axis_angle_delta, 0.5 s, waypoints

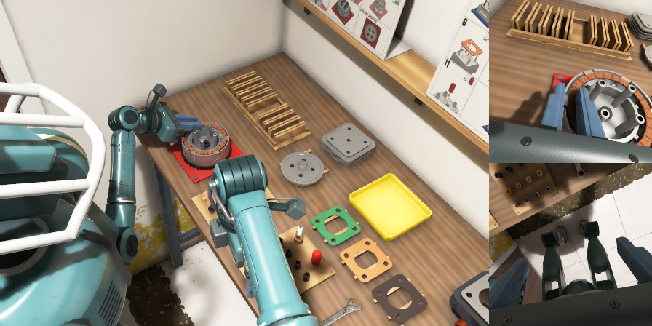R 349 -49 288, 0 0 -100, 0 -100 0, 110. L 402 511 68, 86 18 -49, 19 -98 -2, 15. Base. Camera 214 -482 1047, 21 63 -75, 95 -32 0

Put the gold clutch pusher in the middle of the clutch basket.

right position: 0.0 0.0 0.0
left position: 0.0 0.0 0.7; gripper: 3.0
base: 0.0 0.0 0.0
